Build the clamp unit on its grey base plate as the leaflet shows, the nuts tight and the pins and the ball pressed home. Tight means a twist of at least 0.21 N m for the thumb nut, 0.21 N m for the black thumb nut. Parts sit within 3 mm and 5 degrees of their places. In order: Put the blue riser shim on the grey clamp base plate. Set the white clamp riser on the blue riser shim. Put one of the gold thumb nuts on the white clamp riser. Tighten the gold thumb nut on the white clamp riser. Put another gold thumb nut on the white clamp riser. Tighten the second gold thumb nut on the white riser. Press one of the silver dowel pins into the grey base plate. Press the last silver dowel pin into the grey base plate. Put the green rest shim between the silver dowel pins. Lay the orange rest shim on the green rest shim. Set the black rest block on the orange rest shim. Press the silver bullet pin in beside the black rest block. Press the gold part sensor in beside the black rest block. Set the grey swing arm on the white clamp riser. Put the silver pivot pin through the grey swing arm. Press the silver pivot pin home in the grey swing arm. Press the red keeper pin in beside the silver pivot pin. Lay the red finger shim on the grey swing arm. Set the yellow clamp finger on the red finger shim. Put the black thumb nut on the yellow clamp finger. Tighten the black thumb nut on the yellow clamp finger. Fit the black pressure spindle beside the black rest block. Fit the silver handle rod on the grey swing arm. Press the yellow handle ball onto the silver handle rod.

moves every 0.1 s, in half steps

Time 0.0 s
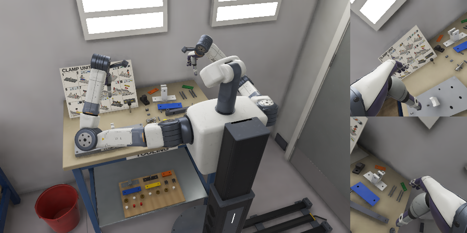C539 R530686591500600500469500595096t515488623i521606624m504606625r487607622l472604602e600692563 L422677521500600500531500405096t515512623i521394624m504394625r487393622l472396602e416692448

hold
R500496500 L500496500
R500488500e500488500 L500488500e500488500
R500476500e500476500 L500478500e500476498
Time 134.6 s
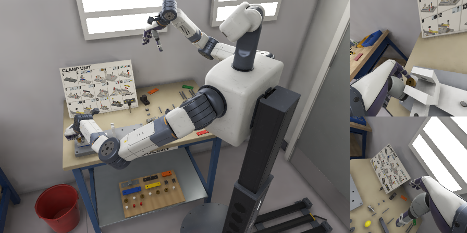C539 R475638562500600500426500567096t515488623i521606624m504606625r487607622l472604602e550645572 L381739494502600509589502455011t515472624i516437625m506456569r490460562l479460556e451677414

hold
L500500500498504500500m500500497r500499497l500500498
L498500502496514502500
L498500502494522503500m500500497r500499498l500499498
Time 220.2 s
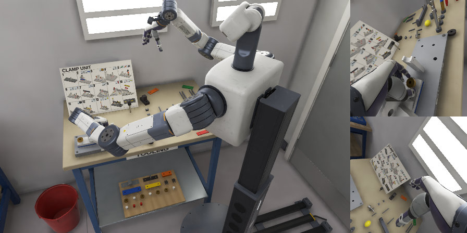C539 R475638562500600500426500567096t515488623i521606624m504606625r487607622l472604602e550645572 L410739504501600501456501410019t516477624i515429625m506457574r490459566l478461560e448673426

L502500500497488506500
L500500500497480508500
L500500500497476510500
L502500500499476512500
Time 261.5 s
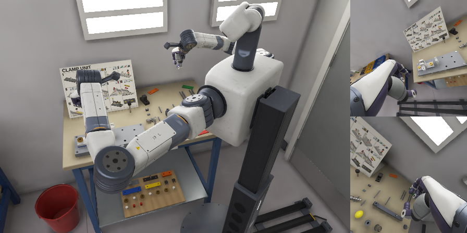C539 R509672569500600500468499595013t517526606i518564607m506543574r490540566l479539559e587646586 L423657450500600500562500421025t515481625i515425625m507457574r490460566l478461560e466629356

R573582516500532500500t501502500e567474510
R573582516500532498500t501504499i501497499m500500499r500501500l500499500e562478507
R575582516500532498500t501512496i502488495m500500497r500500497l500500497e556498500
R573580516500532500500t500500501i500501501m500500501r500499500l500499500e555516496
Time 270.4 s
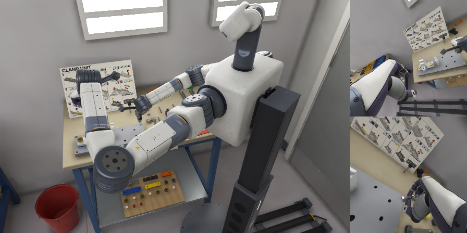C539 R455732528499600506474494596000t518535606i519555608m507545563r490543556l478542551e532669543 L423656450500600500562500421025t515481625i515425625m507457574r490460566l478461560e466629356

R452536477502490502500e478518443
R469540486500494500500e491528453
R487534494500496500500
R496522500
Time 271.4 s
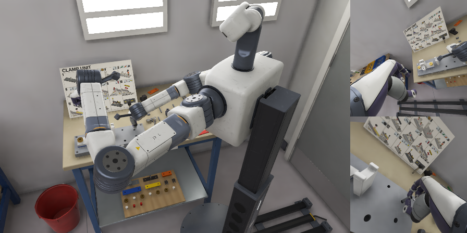C539 R448740524498600507469493595000t518535606i519555608m507545563r490543556l478542551e530673533 L423656450500600500562500421025t515481625i515425625m507457574r490460566l478461560e466629356

R502510498
hold
hold
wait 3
R502502502
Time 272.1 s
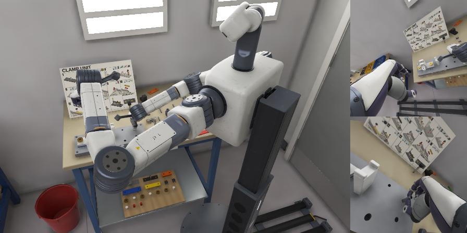C539 R448741524498600507469493595000t518535606i519555608m507545563r490543556l478542551e530674532 L423656450500600500562500421025t515481625i515425625m507457574r490460566l478461560e466629356

R502506502
R500512502498500500500
R500512500
R500512500
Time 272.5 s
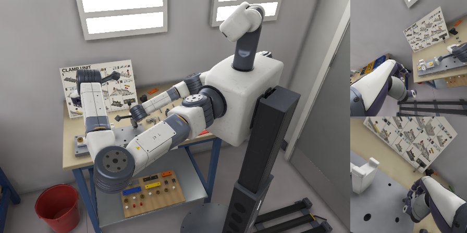C539 R449743524499600506469494595000t518535606i519555608m507545563r490543556l478542551e530675532 L423656450500600500562500421025t515481625i515425625m507457574r490460566l478461560e466629356

R500512500
R500514500
R500498500
R500492500
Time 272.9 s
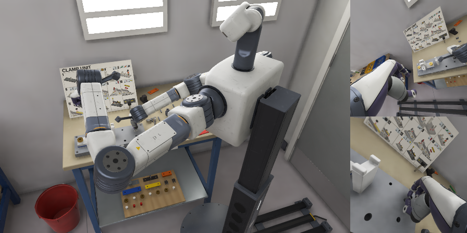C539 R449744524499600506469494595000t518534606i519555608m507545563r490543556l478542551e530675531 L423656450500600500562500421025t515481625i515425625m507457574r490460566l478461560e466629356

hold
hold
hold
hold
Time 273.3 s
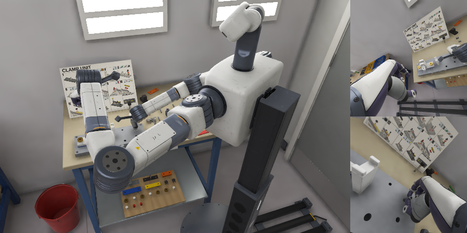C539 R449744524499600506469494595000t518534606i519555608m507545563r490543556l478542551e530675532 L423657450500600500562500421025t515481625i515425625m507457574r490460566l478461560e466629356

Rt501508497i502491494m500500501r500499501l500500501
R500500500t502514493i503486490
R500504498t502516491i502485488r500500501
R500508498t502518491i501484488m500500499
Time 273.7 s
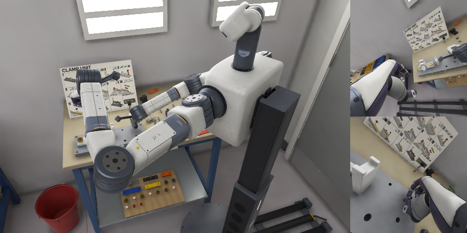C539 R448744524498600506469494595000t518535606i520554608m507545564r490542557l478542551e530675532 L423656450500600500562500421025t515481625i515425625m507457574r490460566l478461560e466629356

R500514500r500501499
R502518500
R502520500t502517491l501500499
R502522500
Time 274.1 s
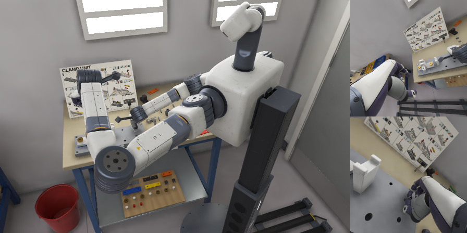C539 R448745524498600506469493595000t518535606i519555608m507545563r490543556l478542551e530676531 L423656450499600500562501421025t515481625i515425625m507457574r490460566l478461560e466629356

R502522500
hold
hold
R500506500500500500500t501509496i501491494
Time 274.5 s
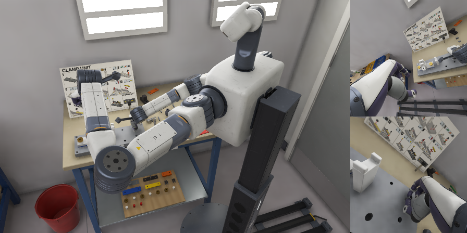C539 R448746524498600506469493595000t518535606i519555608m507545563r490543556l478542551e530676530 L423656450499600500562500421025t515481625i515425625m507457574r490460566l478461560e466629356

R500498500t500499500i500499500
R500496500t500498500i500502500
R500494498t500495501i500504500
R502484498t500492500i500510500m500499503r500499502l500499501
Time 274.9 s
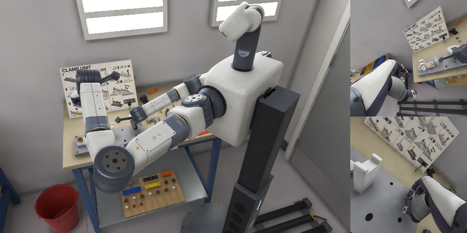C539 R448746524498600506468493595004t517532607i519557608m507545563r490543556l478542551e530676531 L423657450500600500562500421025t515481625i515425625m507457574r490460566l478461560e466629356

R502468500t500494501i499509500m500499506r500496504l500498505
R508442503500498500500t500499500m500500506r500499505l500499504
R516418502500494500500i499501500m500500506r500499503l501498504e506468553
R536408502498488498500t500502499m500500505r499501504l501499504e520466573
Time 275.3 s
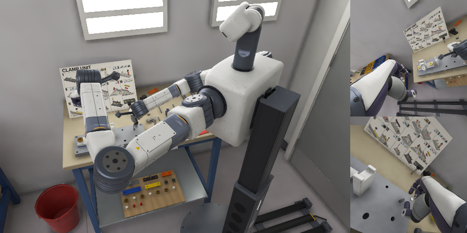C539 R450734524497600506467493594012t517528607i518565608m507544570r490541561l478540555e531673537 L423656450500600500562500421025t515481625i515425625m507457574r490460566l478461560e466629356

R560412501498480498500m500500504l500499504e535470586
R584432501496470498500r500501503
R600454501496464496500r500500502
R606478502496464496500
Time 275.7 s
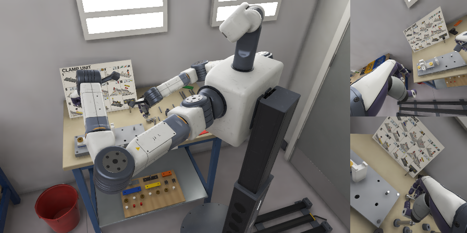C539 R465720524497600504450495586011t517529606i517565608m507544573r490541564l478539559e542668556 L423656450500600500562500421025t515481625i515425625m507457574r490460566l478461560e466629356

R608500502496464496500r500499501e584496576
R600528501494464495500r500499501e584502562
R589552500494468495500e579510547
R564572499496478498500e562522525
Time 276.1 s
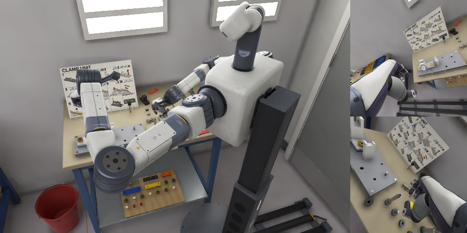C539 R483722524498600502432498573011t517529606i517565608m507544574r490540565l478539559e558669569 L423656450500600500562500421025t515481625i515425625m507457574r490460566l478461560e466629356

R538580500498486498500m500500501
R518574500
R508560501
R502540498
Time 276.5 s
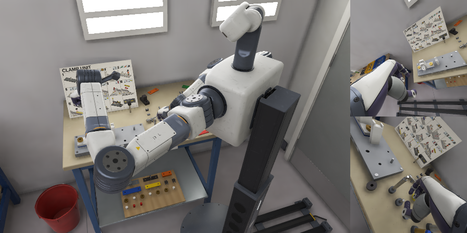C539 R491738524500600500426500567011t517529606i517565608m507544574r490540566l478539559e564674569 L423656450500600500562500421025t515481625i515425625m507457574r490460566l478461560e466629356

R502526498
R500512500
hold
hold
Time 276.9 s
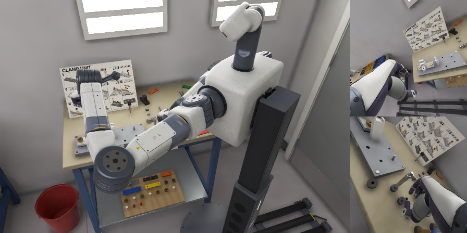C539 R491742524500600500426500567011t517529606i517565608m507544574r490540566l478539559e565676568 L423656450500600500562500421025t515481625i515425625m507457574r490460566l478461560e466629356

hold
hold
R500508500500498500500
R500516500e500500500
R500524502e500504498
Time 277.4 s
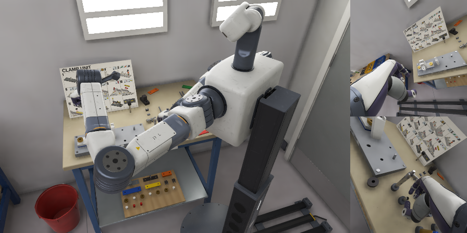C539 R491744524500600500425500566011t517529606i517565608m507544574r490540566l478539559e565676568 L423656450500600500562500421025t515481625i515425625m507457574r490460566l478461560e466629356

R498526502e500506496
R500524500
R500514500
R500506500
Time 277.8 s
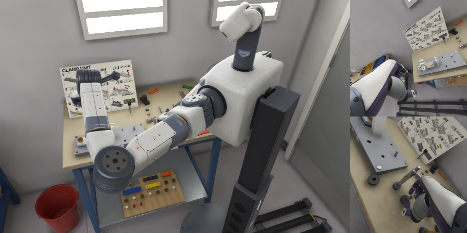C539 R491748524500600500425500567011t517529606i517565608m507544574r490540566l478539559e565678567 L423656450500600500562500421025t515481625i515425625m507457574r490460566l478461560e466629356

R500502500
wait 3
Rt500505500i500495500
hold
Ri501495500
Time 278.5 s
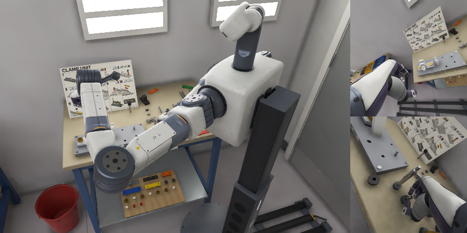C539 R491748524500600500425500567006t517532606i518561608m507544574r490540566l478539559e565678567 L423656450500600500562500421025t515481625i515425625m507457574r490460566l478461560e466629356

Rt500502500i501494500
hold
Rt500502500i500494500
Rt500499499i500499499
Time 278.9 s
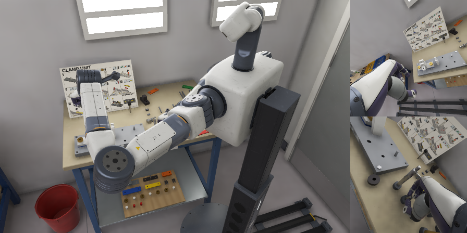C539 R491748524500600500425500567001t517534607i519556609m507544574r490540566l478539559e565678567 L423656450500600500562500421025t515481625i515425625m507457574r490460566l478461560e466629356

Rt501501499i501497498m500500498r500500499l501501499
Rt501502498i501497497m500500497r500500497l501501497
Rt501504498i501496498m500500497
Rm500500497r500500497l501500498
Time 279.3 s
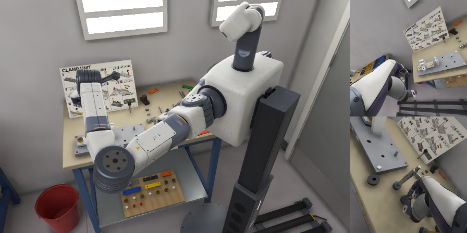C539 R491748524500600500425500567000t518534606i519555608m507544572r490540563l479540557e565678567 L423656450500600500562500421025t515481625i515425625m507457574r490460566l478461560e466629356

Rt500503499m500500497r500500497l500500498
Rm500500497l500500498
Rm500500497r500500497l500500498
Ri500495498m500500497l500501498
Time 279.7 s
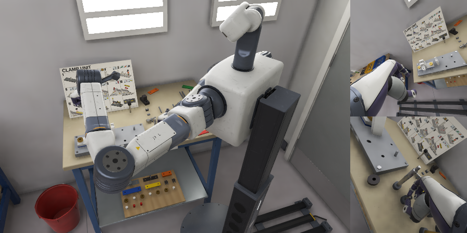C539 R491748524500600500425500567000t518535606i519555608m507544568r490540561l479540555e565678567 L423656450500600500562500421025t515481625i515425625m507457574r490460566l478461560e466629356

hold
R500496500m500500497r500501498l500501499
R500494500
R500488500
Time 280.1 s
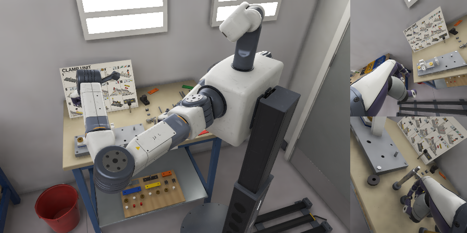C539 R491748524500600500425500567000t518534606i519555608m507544565r490541558l478541553e565678567 L423656450500600500562500421025t515481625i515425625m507457574r490460566l478461560e466629356

R500484500m500501500r500502499l500501499
R500482500
R500482500i501495497
R500480500t500504498m500500499
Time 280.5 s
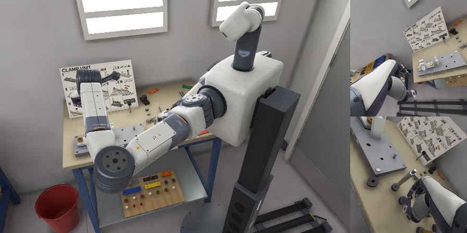C539 R491744524500600500425500567000t518535606i519555608m507545564r490543557l478542552e565677568 L423656450500600500562500421025t515481625i515425625m507457574r490460566l478461560e466629356

R500482500i501495497r500500499
R500490500
Rl501500499
hold
hold
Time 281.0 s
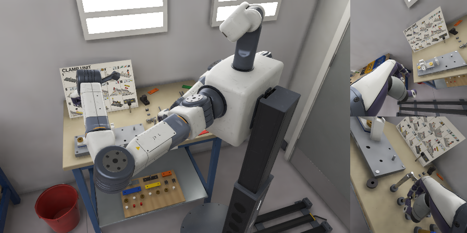C539 R491742525500600500425500567000t518535606i519555608m507545563r490542556l479542551e565676568 L423656450500600500562500421025t515481625i515425625m507457574r490460566l478461560e466629356

hold
R500486500
R498468500e495482509
R494440499e490470515
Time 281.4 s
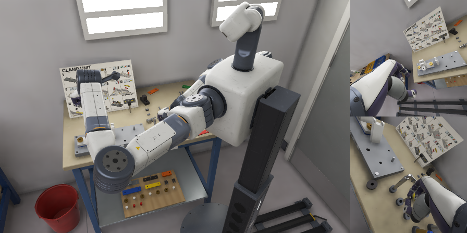C539 R491738525500600500425499567000t518535606i519555608m507545563r490542556l479542551e565675569 L423656450500600500562500421025t515481625i515425625m507457574r490460566l478461560e466629356

R488416497e482462514
R479400492e473458509
R465400488500500502500e460458499
R444410482502500502500e443462486
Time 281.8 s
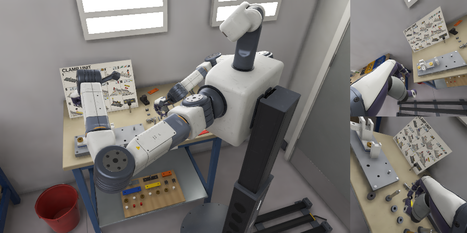C539 R486720523499600500425499567000t518535606i519555608m507545563r490542556l479542551e559666571 L423656450500600500562500421025t515481625i515425625m507457574r490460566l478461560e466629356

R424428475e431468472
R407454469504500502500e423476455
R401480467e426488445
R403514467504500504500e435502438
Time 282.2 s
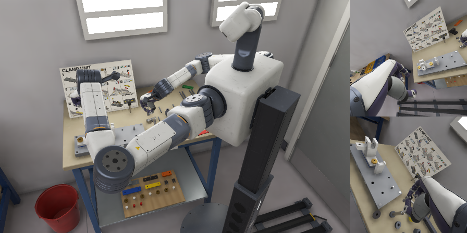C539 R467710516498600502425497567000t518535606i519555608m507545563r490542556l479542551e545661563 L423656450500600500562500421025t515481625i515425625m507457574r490460566l478461560e466629356

R411540470504500504500e445514437
R432568476e462526443
R451584484e477536451
R471590491502500502500e497548459
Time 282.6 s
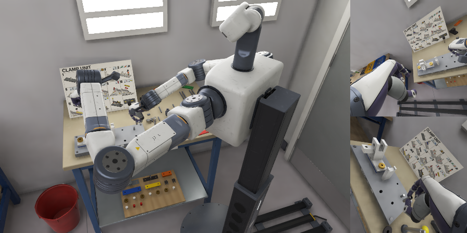C539 R454722512497600504426495567000t518535606i519555608m507545563r490542556l479542551e536666551 L423657450500600500562500421025t515481625i515425625m507457574r490460566l478461560e466629356

R483588494e510562461
R494576497e520564466
R498562500e521556472
R500542500
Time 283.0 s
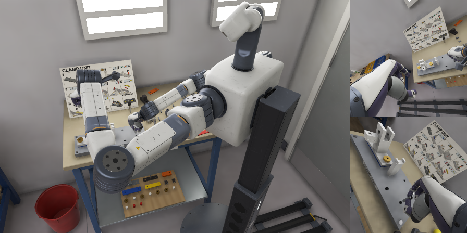C539 R452737511496600504426494567000t518535606i519555608m507545563r490542556l479542551e538677543 L423656450500600500562500421025t515481625i515425625m507457574r490460566l478461560e466629356

R502526500
R500512500
R500506500500500502500
hold
